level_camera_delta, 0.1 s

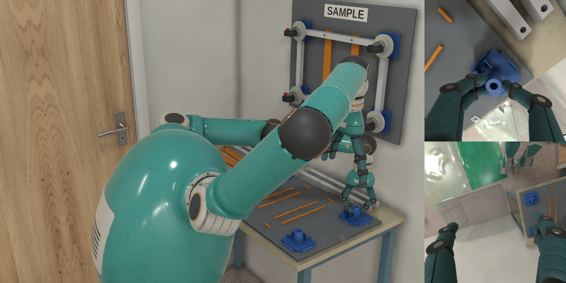R 308 500 1052, 0 100 0, -33 0 95, 126, tips 0 -75 146, 12 74 147, -12 74 147. L 471 839 1425, -2 100 1, 97 3 -26, 21, tips 0 19 145, 12 -20 146, -12 -18 146. Base. Camera 1691, -1 38 93, 100 3 0

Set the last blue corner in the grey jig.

R500500500 L500498500500500500503t500500500i500498500m500498500 B500500500
